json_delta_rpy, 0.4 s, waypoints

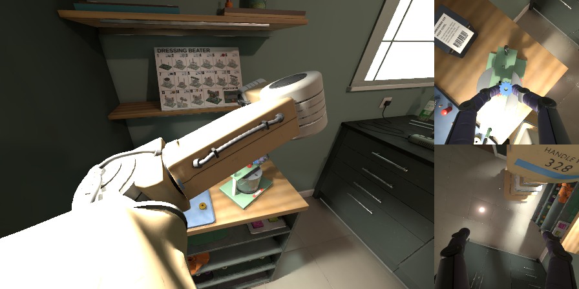R 255 -204 426, 0 0 -100, 0 100 0, 126, tips 0 -74 146, 0 74 147. L 464 469 166, 27 14 -95, 46 -89 0, 18, tips 0 17 146, 0 -18 147. Base. Head 61 31. Camera 63 78 567, 42 75 -52, 87 -49 0

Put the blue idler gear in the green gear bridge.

{"right": {"position": {"x": 0.4, "y": 0.7, "z": 0.0}, "rotation": {"roll": 0.0, "pitch": -0.1, "yaw": 0.0}, "index": {"index_x": 0.0, "index_y": -0.1, "index_z": 0.0}}, "left": {"position": {"x": 0.3, "y": 1.8, "z": -0.6}, "rotation": {"roll": 0.1, "pitch": 0.0, "yaw": 0.0}, "grip": 0.03, "thumb": {"thumb_x": 0.0, "thumb_y": -4.7, "thumb_z": -1.6}, "index": {"index_x": 0.0, "index_y": 7.7, "index_z": -2.7}}, "base": {"forward": 0.1, "left": -0.1, "turn_left": 0.0}, "head": {"pan": 0.0, "tilt": -0.2}}
